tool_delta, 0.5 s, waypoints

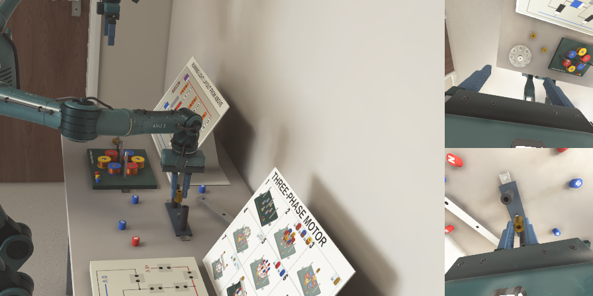R -12 807 1485, 0 100 1, -98 0 -20, 20. L -312 564 2076, 0 100 0, 27 0 -96, 110. Base. Camera 896, 5 41 91, 99 -13 0

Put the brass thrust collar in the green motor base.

R330577458501501435480 L500500500 B500500500
